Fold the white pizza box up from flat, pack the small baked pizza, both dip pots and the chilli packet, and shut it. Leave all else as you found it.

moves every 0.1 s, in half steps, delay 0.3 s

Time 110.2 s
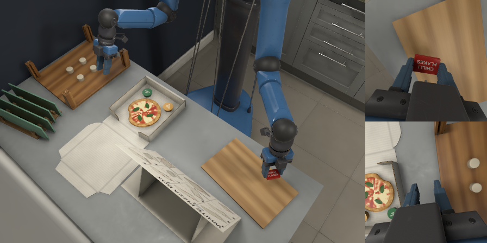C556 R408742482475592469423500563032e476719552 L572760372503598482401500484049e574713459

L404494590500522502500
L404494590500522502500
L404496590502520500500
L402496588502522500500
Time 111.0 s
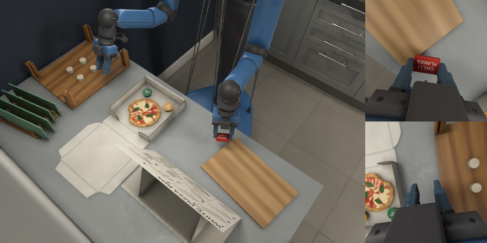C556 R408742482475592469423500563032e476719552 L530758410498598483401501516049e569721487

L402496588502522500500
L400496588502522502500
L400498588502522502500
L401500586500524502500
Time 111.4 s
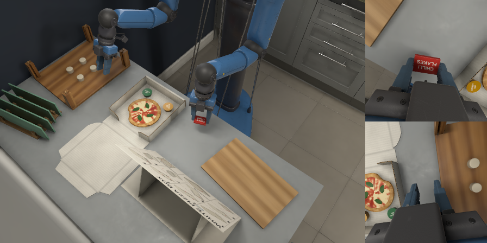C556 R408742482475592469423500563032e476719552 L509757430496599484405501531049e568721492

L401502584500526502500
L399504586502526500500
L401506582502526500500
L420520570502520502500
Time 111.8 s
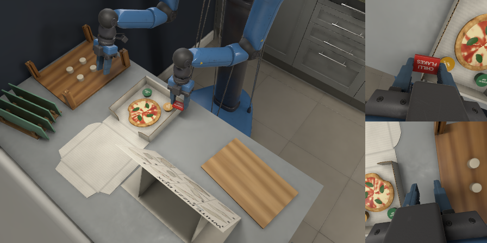C556 R408742482475592469423500563032e476719552 L487757449492598484412501547049e562721491

L443536554502514502500
L471554532502510502500
L493564513
L502556504
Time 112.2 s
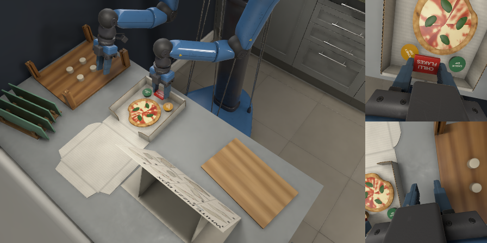C556 R408742482475592469423500563032e476719552 L468760465490599486421501561049e551719491

L502536500500500500500
L500516500
hold
hold
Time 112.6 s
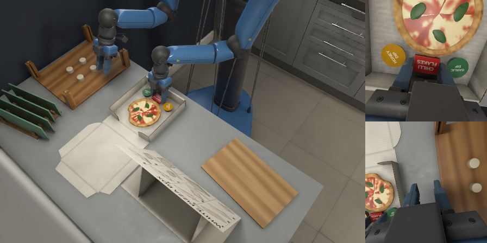C556 R408742482475592469423500563032e476719552 L466772468489599487423500563049e551718492

hold
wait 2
R494514477487506487525 L500500500500500500510
R488528455474514472500 L500494500500500500509
R482532446471516467500 L500462496
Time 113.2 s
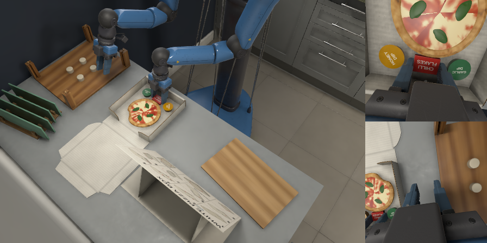C556 R408742482475592469423500563032e476719552 L466774468489599487423500563049e551718492

R482530446471516467500 L501432486498500502490
R484530447469516467500 L506440456494500505474
R484528447469516467500 L510462427489500507500
R484526449468516469500 L514478409487500509500
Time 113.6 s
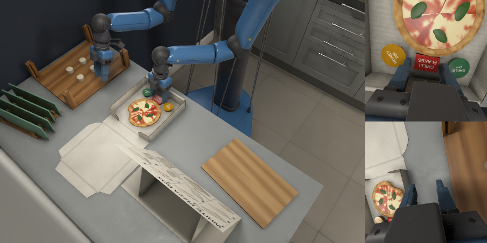C556 R406747474487589457430522568048e471717549 L466770467489599487423500563058e550718492

R482528448468516469500 L514488399487500511500
R480528446469518467500 L515490395485500511500
R480526446469516467500 L512492399485500511500
R480526448469516467500 L511504419487500509500
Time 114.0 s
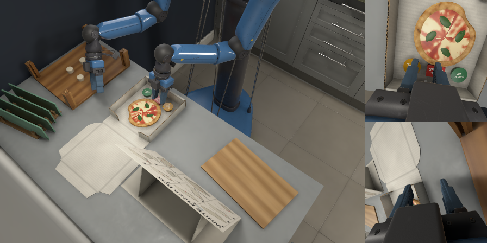C556 R402754462501578438447553566057e465715547 L468760453484597481423500563032e552719490

R480524452470516469500 L509518443489500507500
R483518462478514476500 L504536470
R488512475483510485500 L503546490498500502468
R495506488491506491500 L502530498
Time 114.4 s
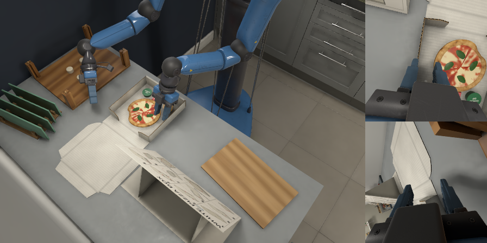C556 R398760450510560421471578556057e456710542 L471759432476593472423500564032e554719486

hold
L500500502
hold
hold
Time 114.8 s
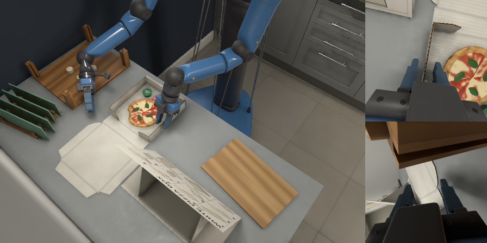C556 R395763444511548413487587547057e450705538 L471767428474592469423500564032e555719486

hold
hold
hold
hold
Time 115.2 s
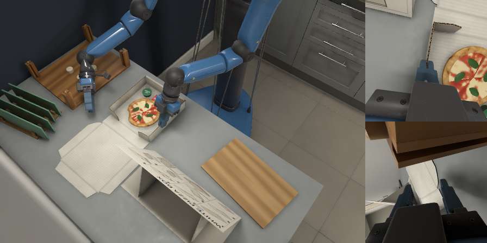C556 R395763444511548413487587547057e450705538 L471767428474592469423500564002e555719486

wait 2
L505492506496500502500
L511484513492500505500
L513482515489500509500
L513482515489500509500
L513482515487500509500
L513482515487502509500
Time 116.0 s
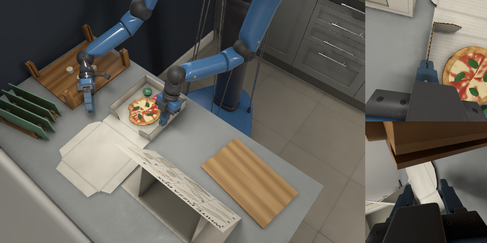C556 R395763444511548413487587547057e450705538 L472766429473591468423500563002e558720488

L513482515489502507500
R500500496 L511484515489500507500
R504500472 L505490508
R508498449
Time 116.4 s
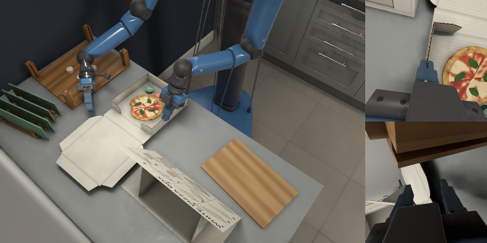C556 R395763444511548413487587547057e450705538 L475762433467585460423499563002e565721493

R507498436
R509500441
R505500464
R503498492500498504484 L502500500
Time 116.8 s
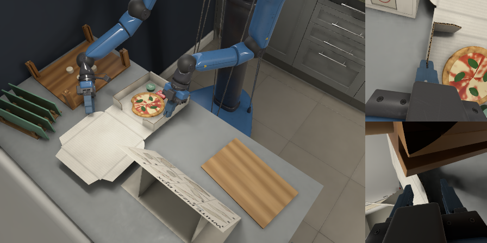C556 R396763438511548413487588547057e448702534 L477760435464582456422500563002e569722495

R504496504497490514500 L500508500502500496500
R505492506496482526500 L496516498507500493500
R507492507495478532500 L494520496511500491500
R507494507493478532500 L495522494513500489500
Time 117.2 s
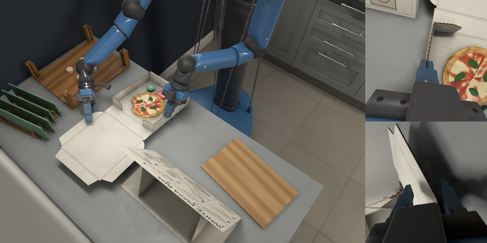C556 R397763430511548413485587546057e444696527 L477760434464583457423500563002e569722495

R507492507493478532500 L497524494513502489500
R507490507495478532500 L497520494511500489500
R509490509495478532500 L498514500503500488500
R509490509493476532500 L500506502495500490500
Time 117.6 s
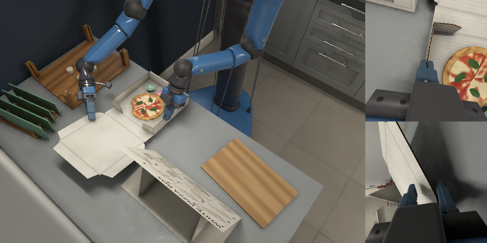C556 R399762432514547413460583539041e445698528 L476764434470588463422500563002e564721492

R507488509494476530500 L500504504493500489500
R507486509494476530500 L498504504493500491500
R509486511494476530500
R509482511494476530500
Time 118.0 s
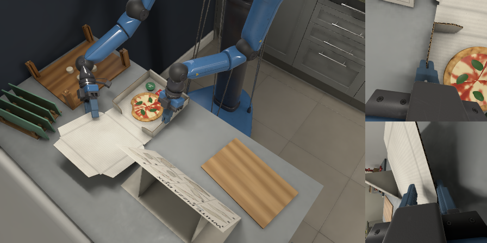C556 R400760433517548414435571526041e447700530 L475767433475591467423502563003e560720490

R509478511494474530500 L500502500498500498500
R511476513494472528500
R511476515494472526500
R511474515494472528500
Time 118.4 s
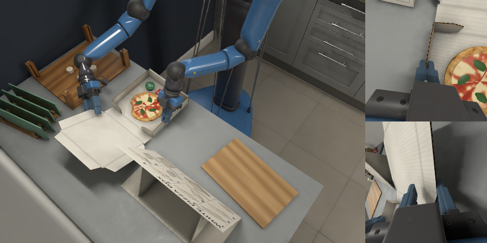C556 R402757436522548415417555510041e448702532 L475767433478591465423506563004e559720490

R511472517494472528500
R510470519494472528500
R510466523494472526500
R514462525496470526500
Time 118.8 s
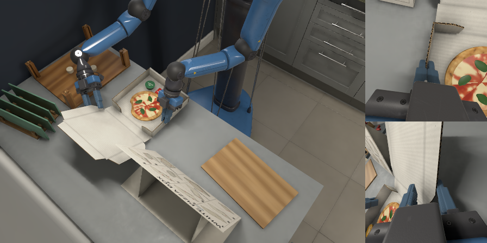C556 R404752439529550419407536489041e449703534 L475767433478591465423506563005e559720490

R516458529498470526500
R515456531498470526500
R515456531496472526500
R519456534498474526500
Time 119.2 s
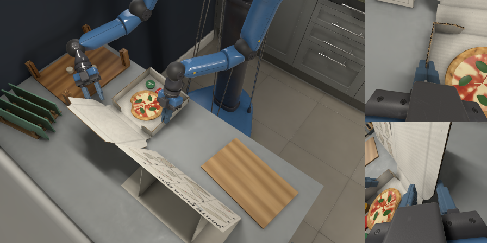C556 R407745444536554424407516467041e449705536 L474767433478591465423506564006e559720490

R523456538498476526500
R525456542498480528500
R528456546500484528500
R530456547500486526500
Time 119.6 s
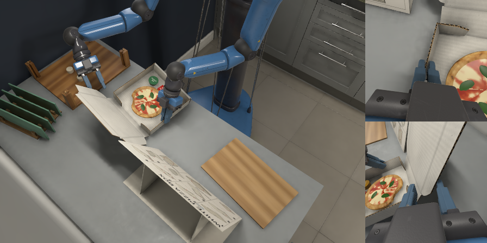C556 R410736451540560431415497448041e452707538 L474767433478591466423505564008e559720490

R532458547500486526500
R530464545500488528489
R531480539502490528500
R533496535505494531500
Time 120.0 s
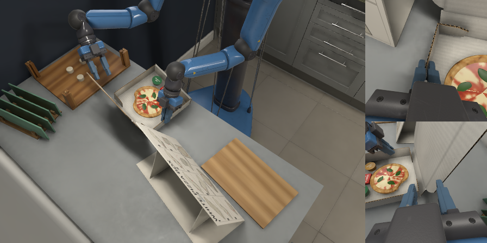C556 R416726461534568435425479438041e458711543 L475767433478591465423506564003e558720490

R533506533507496533500
R532510529509498531481
R517506513506498519500
R500500498501498506489
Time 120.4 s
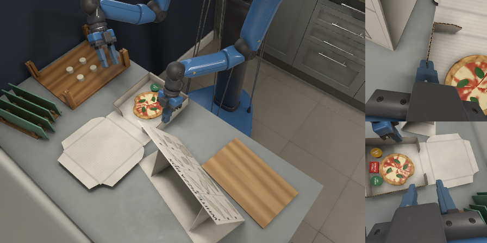C556 R423721470522576439436464432037e466716548 L475767433479591465423506564002e558720489

R491496489500500500500
R489494489500500498495
R493496493
R498498498
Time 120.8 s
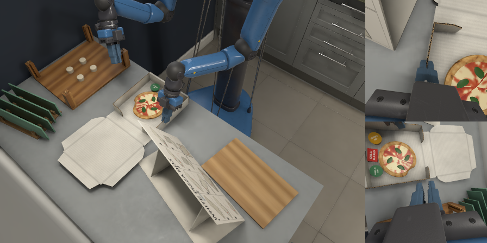C556 R427722474511581442443457430005e472718551 L475767433478591465423506563002e558720489

hold
hold
hold
hold
hold
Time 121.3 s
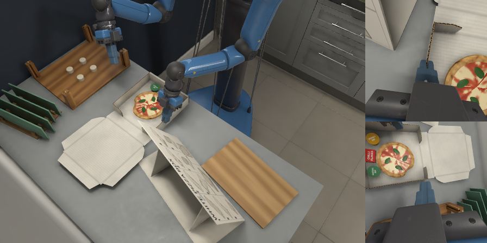C556 R426721472511581442443458430000e470717549 L475767433479591465423506563002e558720490

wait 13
R528522500511526485500
R556542501523554470500
R568548502527562466500
R568548504527562466500
R568550504527562464500
R568550504525562464500
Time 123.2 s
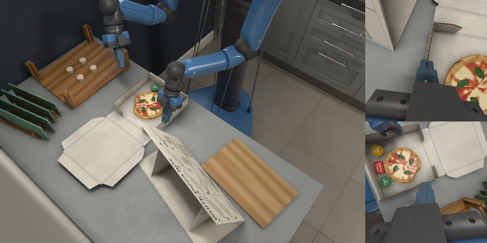C556 R434727472509585449421475444000e475718551 L475767433479591465423506563002e559720490

R568548504525562464500
R570546504527562464500
R570546504527562464500
R570548504525562464500
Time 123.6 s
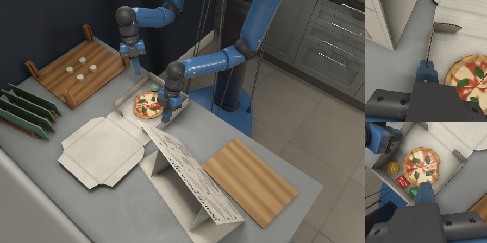C556 R449738473512592462401507486000e482720554 L475767433478591465423506563002e558720490

R564550501523556466500
R556554501521550470500
R542564501516536479500
R526572500511522487500
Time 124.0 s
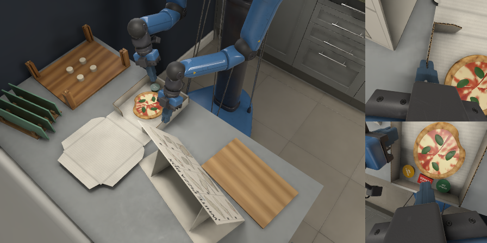C556 R465749474521594473411531535000e486721556 L475767433478591465423506563002e558720490

R510572499505512492500
R502568500
R500548502
R500526500
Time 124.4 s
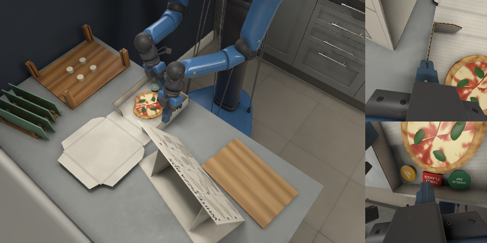C556 R473764474529593477428537558000e488721559 L475767433478591465423506563002e558720490

R500510500
hold
hold
hold
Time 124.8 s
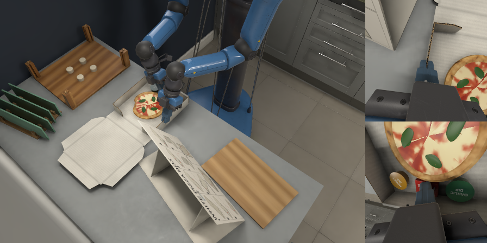C556 R473772474529593476428538559000e489721560 L475767433478591465423506563002e558720490

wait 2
R496506496
R491506489
R485504483
R484506481
R484506479
